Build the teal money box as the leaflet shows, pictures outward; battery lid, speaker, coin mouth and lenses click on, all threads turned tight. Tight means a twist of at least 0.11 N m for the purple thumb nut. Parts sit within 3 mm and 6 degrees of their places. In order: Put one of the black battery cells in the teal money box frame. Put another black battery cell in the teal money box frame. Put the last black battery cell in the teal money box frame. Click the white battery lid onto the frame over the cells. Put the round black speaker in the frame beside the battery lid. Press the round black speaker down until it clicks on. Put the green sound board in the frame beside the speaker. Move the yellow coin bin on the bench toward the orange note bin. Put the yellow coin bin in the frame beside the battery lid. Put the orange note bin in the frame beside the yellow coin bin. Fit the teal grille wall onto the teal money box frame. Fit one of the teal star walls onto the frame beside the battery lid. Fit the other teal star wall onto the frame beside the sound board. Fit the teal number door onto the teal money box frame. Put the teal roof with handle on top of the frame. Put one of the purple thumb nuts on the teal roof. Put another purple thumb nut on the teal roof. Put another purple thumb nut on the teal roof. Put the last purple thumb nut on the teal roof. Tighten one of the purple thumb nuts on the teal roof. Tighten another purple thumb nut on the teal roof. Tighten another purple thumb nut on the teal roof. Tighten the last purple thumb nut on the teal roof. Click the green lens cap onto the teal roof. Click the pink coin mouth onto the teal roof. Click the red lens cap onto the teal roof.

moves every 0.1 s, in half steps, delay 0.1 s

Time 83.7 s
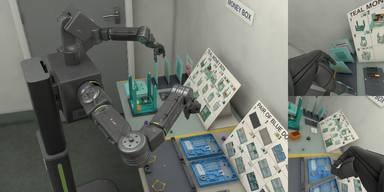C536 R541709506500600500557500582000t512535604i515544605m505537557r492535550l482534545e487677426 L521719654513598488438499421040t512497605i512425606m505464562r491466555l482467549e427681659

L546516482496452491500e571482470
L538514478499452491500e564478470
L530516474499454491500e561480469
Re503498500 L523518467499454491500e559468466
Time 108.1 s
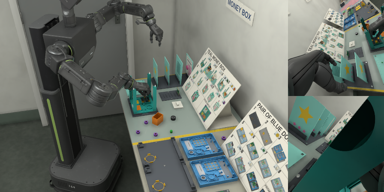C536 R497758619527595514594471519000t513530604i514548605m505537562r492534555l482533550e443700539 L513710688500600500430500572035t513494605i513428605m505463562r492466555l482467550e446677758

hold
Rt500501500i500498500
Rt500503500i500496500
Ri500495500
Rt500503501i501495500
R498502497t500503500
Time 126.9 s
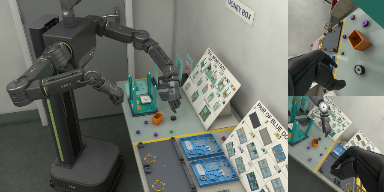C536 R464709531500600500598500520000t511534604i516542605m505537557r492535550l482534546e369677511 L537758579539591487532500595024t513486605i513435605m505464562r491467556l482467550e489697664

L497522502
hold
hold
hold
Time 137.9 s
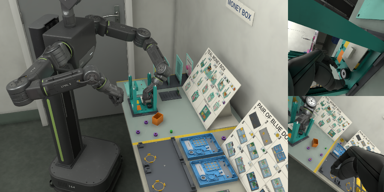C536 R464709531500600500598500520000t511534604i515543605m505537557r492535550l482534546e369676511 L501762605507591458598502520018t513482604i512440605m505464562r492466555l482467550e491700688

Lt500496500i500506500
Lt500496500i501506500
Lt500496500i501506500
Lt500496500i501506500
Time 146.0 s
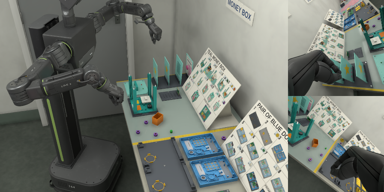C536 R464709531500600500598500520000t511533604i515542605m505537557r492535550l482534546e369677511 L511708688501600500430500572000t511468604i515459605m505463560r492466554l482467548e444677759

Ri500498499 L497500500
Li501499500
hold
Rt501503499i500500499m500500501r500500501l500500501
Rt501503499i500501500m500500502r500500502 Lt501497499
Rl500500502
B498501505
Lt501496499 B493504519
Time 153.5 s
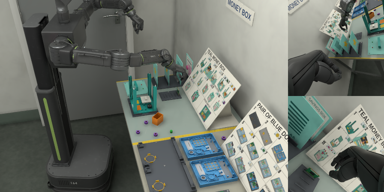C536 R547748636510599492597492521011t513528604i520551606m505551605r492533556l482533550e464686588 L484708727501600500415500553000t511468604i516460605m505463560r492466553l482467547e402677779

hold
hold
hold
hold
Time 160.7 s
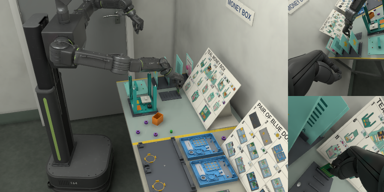C536 R545757639511599491597491521000t513533604i520543606m505544606r491536547l482535543e464689589 L484708727501600500415500553000t511468604i516460605m505463559r492466552l482467547e402677779

R419442444493500500500 Li500498500
R404448433492502499500 Li500498500
R399452429492502499500 Li500498500
R396452428492502499500 Li500498500
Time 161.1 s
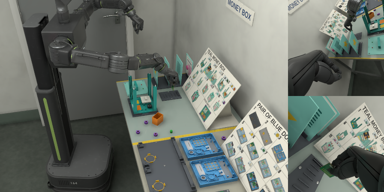C536 R533748630512598487597490521000t513533604i520543606m505544606r491536547l482535543e461680571 L484708727501600500415500553000t511468604i516460605m505463559r492466552l482467547e402677779

R396452428491500501500e456456406 Li500499500e503502500
R396454428491500501500e452454414
R395456427491500501500
R394468425491502501500
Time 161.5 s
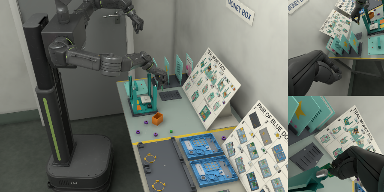C536 R516740619514598483597490521000t513533604i520543606m505544606r491536547l482535543e453673556 L484709727501600500415500553000t511468604i516460605m505463559r492466552l482467547e402678779

R396484428491502501500
R409514437491502501500
R426542447493502500500
R448568463e480532475 Li500498500
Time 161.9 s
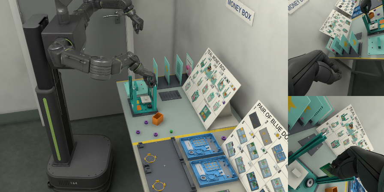C536 R500738608514597478597491521000t513533604i520543606m505544606r491536547l482535543e444673544 L484708727501600500415500553000t511468604i516460605m505463559r492466552l482467547e403678779

R467582477e494538492 Li500498500e500492500
R480580489498500501500 Li500498500
R489568495 Li500498500
R495542496 Li500498500
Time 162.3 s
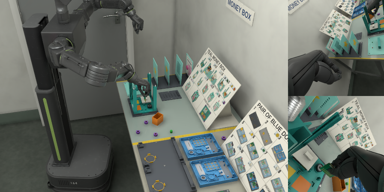C536 R495751604514596477597491521000t513533604i520543606m505544606r491536547l482535543e443680544 L484708727501600500415500553000t511468604i516460605m505463559r492466552l482467547e402677779

R496520498t502510497i499496499m499495497 Li500499500
hold
hold
hold
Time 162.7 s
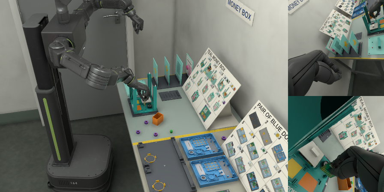C536 R494755604513596476597492521000t513534605i520544606m504543605r491536547l482535543e444681544 L484708727501600500415500553000t511468604i516460605m505463559r492466552l482467547e402677779

Ri499494497m500497498
hold
R500498500
hold
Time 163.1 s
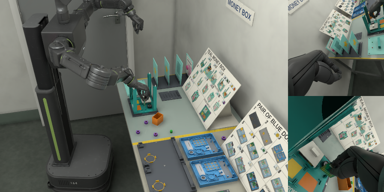C536 R494755604513596476597492521000t513533605i520543605m505544605r491536547l482535543e444681544 L484708727501600500415500553000t511468604i516460605m505463559r492466552l482467547e402677779

hold
Li500498500
R499500498 Li500498500
Li500498500
Li500498500
Li500498500
Li500499500
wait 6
Li500498500
Li500498500
Li500498500
Li500498500
Li500498500
Li500499500
hold
hold
hold
hold
Li500498500
Li500498500
Li500498500
Li500498500
Li500498500
Li500499500
hold
hold
R500504500496500498500
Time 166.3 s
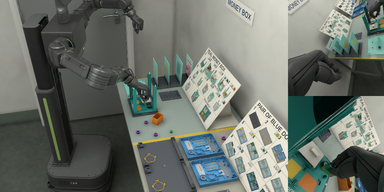C536 R495755604513596476597492521000t513534605i520543605m505544605r491536547l482535543e444681544 L484708727501600500415500553000t511468604i516460605m505463559r492466552l482467547e402677779

R500508500493500497500t501510496m500497499
R500508500493502497500 Li500498500
R498506501 Li500498500
R498510501499500498500 Li500498500
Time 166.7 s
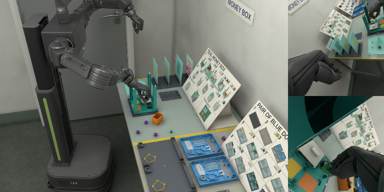C536 R495756604514595473598491520000t513534604i520543605m505545605r491536547l482535543e445682546 L484708727501600500415500553000t511468604i516460605m505463559r492466552l482467547e402677779

R497516500 Li500498500
R497514502 Li500498500
R497508507 Li500498500
R497502507 Li500499500
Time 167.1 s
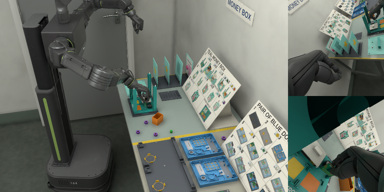C536 R495759604515595473597491521000t513534604i520543605m505545605r491536547l482535543e446684546 L484708727501600500415500553000t511468604i516460605m505463559r492466552l482467547e402677779

hold
R499506496
R501512487
R500512486
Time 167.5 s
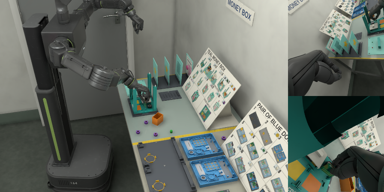C536 R495760604515595473597491521000t513534604i520543605m505545606r491536547l482535543e446685547 L484708727501600500415500553000t511468604i516460605m505463559r492466552l482467547e402677779

R500508490m500495498
hold
hold
Li500498500
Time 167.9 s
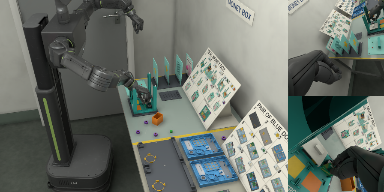C536 R495761603515595473597491521000t513534604i520543605m505544606r491536547l482535543e445685546 L484708727501600500415500553000t511468604i516460605m505463559r492466552l482467547e402677779

Li500498500
Li500498500
Li500498500
Li500498500
Li500498500
Li500499500
hold
hold
hold
hold
hold
Li500498500
Li500498500
Li500498500
Li500498500
Li500498500
Li500498500
Li500499500
hold
hold
hold
hold
Li500498500
Li500498500
Li500498500
Rm500495497 Li500498500
Li500498500
Li500498500
Li500499500
hold
hold
hold
hold
Li500498500
Li500498500
Li500498500
Li500498500
Li500498500
Li500498500
Li500499500
hold
hold
hold
Li500498500
Li500498500
Li500498500
Li500498500
Li500498500
Li500498500
Li500498500
Li500499500
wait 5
Li500498500
Rt502510497i498495499m499494497 Li500498500
Li500498500
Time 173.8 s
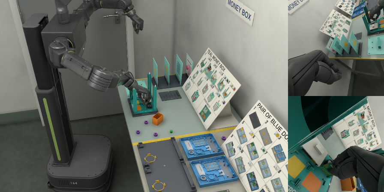C536 R495761603515595473597491521000t513534604i520543605m506544605r491536547l482535543e445685546 L484708727501600500415500553000t511468604i516460605m505463559r492466552l482467547e402677779

Li500498500
Li500498500
Li500498500
Li500498500
Li500499500
R498502497
R499506496
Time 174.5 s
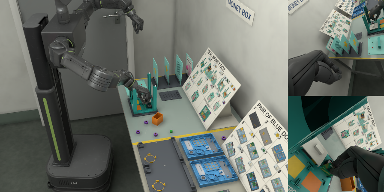C536 R495761603515595473597491521000t514534605i520543606m505544605r491536547l482535543e445685546 L484708727501600500415500553000t511468604i516460605m505463559r492466552l482467547e402677779

R498508494
R499506496
Rt500506498i500498499m500497498 Li500498500
Rt500501500i500499500m500499500 Li500498500
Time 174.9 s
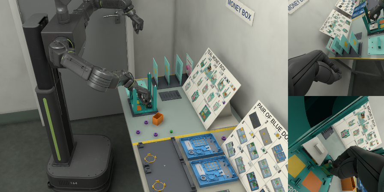C536 R495761603515595473597490521000t514534605i520543606m505544605r491536547l482535543e445685546 L484708727501600500415500553000t511468604i516460605m505463559r492466552l482467547e402677779

Rt500499500i500501500m500501500 Li500498500
R498504497t500498500i500502500m500502500 Li500498500
Rt500498500i500502500m500503500 Li500498500
Rt500497500i499503500m500503500 Li500498500
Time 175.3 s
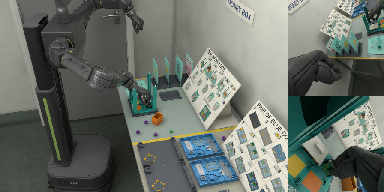C536 R495762603515595473597491521001t513531605i520544606m505545605r491536547l482535543e445686546 L485708727501600500415500553000t511468604i516460605m505463559r492466552l482467547e402677779

Rt500495500i499507500m500505500r500499502l500500501 Li500498500
Rt500497500i500505500m500503500r500499503l501498503 Li500499500
Rt500499500l500499503
Rr500499505l501498504
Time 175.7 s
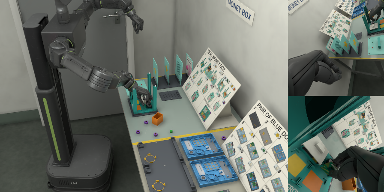C536 R495762603515595473597491521010t513528605i519550606m505550605r491535549l482534545e445686546 L484708727501600500415500553000t511468604i516460605m505463559r492466552l482467547e402677779

R499494498l500499503e505488504
R499484498r500499504l501499503e503484500 Li500498500
R499474498 Li500498500
R497472500r500500502 Li500498500
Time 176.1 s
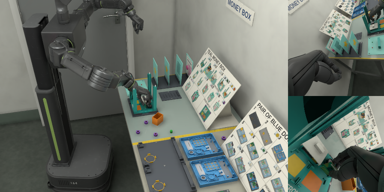C536 R495761603515595473597491521009t513528605i520550606m505550605r491534554l482533549e445684546 L484708727501600500415500553000t511468604i516460605m505463559r492466552l482467547e402677779

R497462500l500500501 Li500498500
R499448498 Li500498500
R499426498 Li500498500
R499400498e484444484 Li500498500e503498500
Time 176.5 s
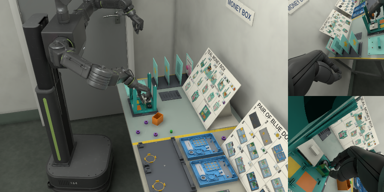C536 R495754603515595473597491521009t513528605i520550606m505550606r491534555l482533550e444680544 L484708727501600500415500553000t511468604i516460605m505463559r492466552l482467547e402677779

R494382492501496502500e472430473 Li500499500
R491372484502488503500
R485376471505480504500
R480388458506470505500
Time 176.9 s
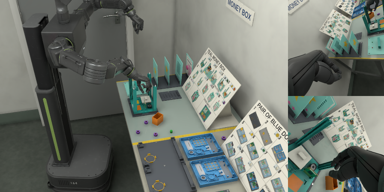C536 R495735601515596475597491524009t513528605i520550606m505550606r491534556l482533550e437669538 L484708727501600500415500553000t511468604i516460605m505463559r492466552l482467547e402677779

R475408447509464506500 Li500498500
R473432441510458508500 Li500498500
R470448433511458509500 Li500498500
R465454422511460512500 Li500498500
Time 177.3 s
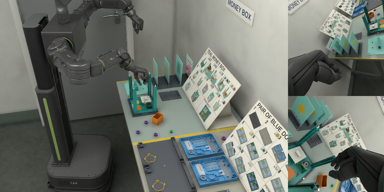C536 R491720593515597482590494543009t513528605i520550606m505550606r491534556l482533550e419667528 L484708727501600500415500553000t511468604i516460605m505463559r492466552l482467547e402677779

R461450410513468515500 Li500498500
R457446401516484516500 Li500498500
R454444396517502517500 Li500498500
R454448396515520519500 Li500498500
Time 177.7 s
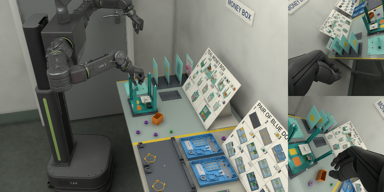C536 R485712578510599492583496556009t513528605i520550606m505550606r491534556l482533550e401672522 L484708727501600500415500553000t511468604i516460605m505463559r492466552l482467547e402677779

R457464408513526515500 Li500499500
R467494432509524513500
R480514458506516508500
R491518480
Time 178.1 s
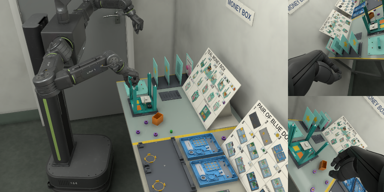C536 R478707565502600500589499545009t513528605i520550606m505550606r491534556l482533550e391676521 L484708727501600500415500553000t511468604i516460605m505463559r492466552l482467547e403677779

Li500498500
Li500498500
R497500500498500501500 Li500498500
Li500498500
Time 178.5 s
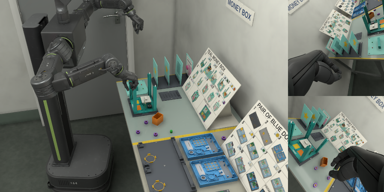C536 R478709563500600500590500543009t513528605i520550606m505550606r491534556l482533550e390677521 L484708727501600500415500553000t511468604i516460605m505463559r492466552l482467547e403677779

Li500498500
Li500498500
Li500498500
Li500499500 B501497501
B504491504
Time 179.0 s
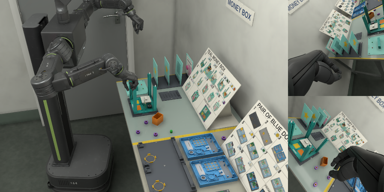C536 R478709563500600500590500543009t513528605i520550606m505550606r491534556l482533550e391676520 L484708727501600500415500553000t511468604i516460605m505463559r492466552l482467547e403677779

B509481509
B514471513
Li500498500 B518463517
Li500498500 B521456520
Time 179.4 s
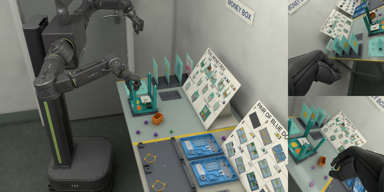C536 R484709557500600499589500546009t513528605i520550606m505550606r491534556l482533550e400677509 L486708721501600500413501550000t511468604i516460605m505463559r492466552l482467547e403677768

Li500498500 B524450523
Li500498500 B527445525
Li500498500 B529442527
Li500498500 B530440528
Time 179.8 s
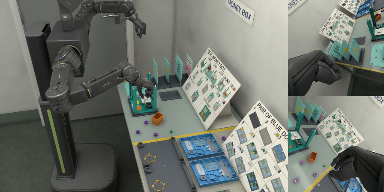C536 R500709542500600500585500552009t513528605i520550606m505550606r491534556l482533550e422676488 L491708706501600500410501544000t511468604i516460605m505463559r492466552l482467547e404677746

Li500498500 B530439528
Li500498500 B529440527
Li500499500 B528443526
B526448525
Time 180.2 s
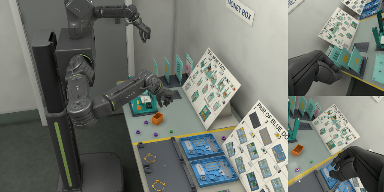C536 R521710526500600500581500559009t513528605i520550606m505550606r491534556l482533550e447676466 L498708688501600501407500536000t511468604i516460605m505463559r492466552l482467547e408677722

B523453522
B519460518
Li500498500 B515467515
Li500498500 B511476511
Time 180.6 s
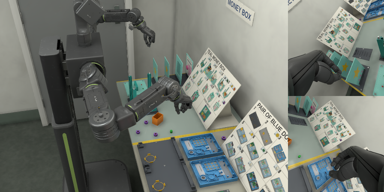C536 R538710515500600500577500564009t513528605i520550606m505550606r491534556l482533550e465676452 L504708676500600501405500530000t511468604i516460605m505463559r492466552l482467547e412677706

Li500498500 B507485507
Li500498500
Li500498500
Li500498500
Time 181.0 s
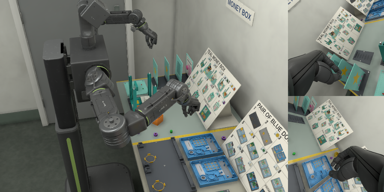C536 R542710513500600500575500566009t513528605i520550606m505550606r491534556l482533550e469676450 L506708673500600501404500528000t511468604i516460605m505463559r492466552l482467547e412677702

Li500498500
Li500498500
Li500499500
hold
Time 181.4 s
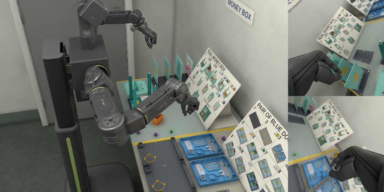C536 R542709513500600500576500566009t513528605i520550606m505550606r491534556l482533550e469676450 L505708674501600501404500528000t511468604i516460605m505463559r492466552l482467547e413677702

hold
hold
Li500498500
Li500498500
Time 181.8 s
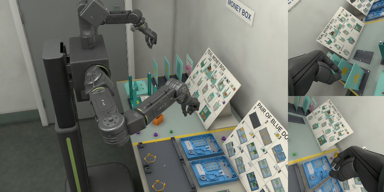C536 R542709513500600500576500566009t513528605i520550606m505550606r491534556l482533550e469676450 L505708674501600501404500528000t511468604i516460605m505463559r492466552l482467547e413677702

Li500498500
Li500498500
Li500498500
Li500498500
Li500498500
Li500498500
Li500498500
Li500499500
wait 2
R524500510495498496500m500501500
R552500522491496491500t499494500i500506500m500506500 Li500498500
R586502535485492486500t499489500i500511500m500512500 Li500498500
R606502543480490482500t500484500i500516500m500516500 Li500498500
